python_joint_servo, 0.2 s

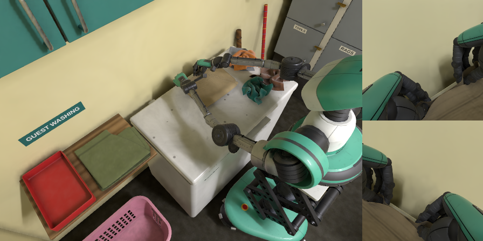R joints 78 15 -80 41 68 -25 25, 761 -64 886, 24 30 -92, 95 14 29, 0, tips 13 47 121, 21 56 126, 3 58 126, -12 57 121, -28 53 110. L joints 64 2 -32 38 37 -36 8, 762 38 885, 24 -32 -92, -95 14 -29, 0, tips 16 -49 121, 24 -57 126, 4 -56 126, -12 -55 120, -27 -53 109. Torso joints 260. Base. Camera 36 675 1906, 44 -36 -83, -68 -74 -4
right.servo_j([1.361, 0.261, -1.388, 0.724, 1.190, -0.436, 0.434])
right.gripper.move(0.000)
right.move_thumb(0.013, 0.047, 0.121)
right.move_index(0.021, 0.056, 0.126)
right.move_middle(0.003, 0.058, 0.126)
right.move_ring(-0.012, 0.057, 0.121)
right.move_little(-0.028, 0.053, 0.110)
left.servo_j([1.124, 0.036, -0.567, 0.670, 0.651, -0.627, 0.134])
left.gripper.move(0.000)
left.move_thumb(0.016, -0.049, 0.121)
left.move_index(0.024, -0.057, 0.126)
left.move_middle(0.004, -0.056, 0.126)
left.move_ring(-0.012, -0.055, 0.120)
left.move_little(-0.027, -0.053, 0.109)
torso.move(0.260)
base.move(0.000, 0.000, 0.000)

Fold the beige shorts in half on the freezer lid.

right.servo_j([1.360, 0.261, -1.388, 0.722, 1.192, -0.436, 0.431])
right.gripper.move(0.005)
right.move_thumb(0.015, 0.035, 0.125)
right.move_middle(0.004, 0.056, 0.126)
right.move_ring(-0.012, 0.058, 0.121)
right.move_little(-0.027, 0.058, 0.110)
left.servo_j([1.124, 0.037, -0.566, 0.672, 0.651, -0.628, 0.134])
left.gripper.move(0.004)
left.move_thumb(0.015, -0.036, 0.125)
left.move_index(0.021, -0.057, 0.125)
left.move_middle(0.005, -0.057, 0.125)
left.move_ring(-0.012, -0.058, 0.122)
left.move_little(-0.028, -0.059, 0.109)
